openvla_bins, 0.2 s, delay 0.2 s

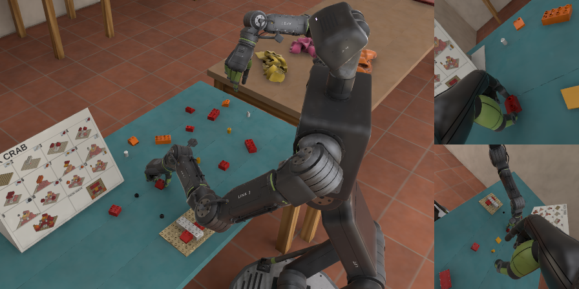R 81 -209 1515, -4 75 66, -51 55 -66, 25, tips 15 19 124, 15 75 125, 7 44 74, -10 40 66, -21 39 59. L -206 136 1579, -3 75 66, 85 36 -37, 16, tips 16 -25 125, 15 -69 125, 7 -43 74, -10 -40 66, -22 -39 60. Base. Camera 1164, 4 -76 -65

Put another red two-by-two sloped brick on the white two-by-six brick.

128 128 128 128 128 128 67 128 128 128 128 128 128 128 128 128 128 128 128 128 128 128 130 130 123 128 128 128 0 129 118 125 129 137 125 128 128 126 128 128 126 129 127 126 128 128 128
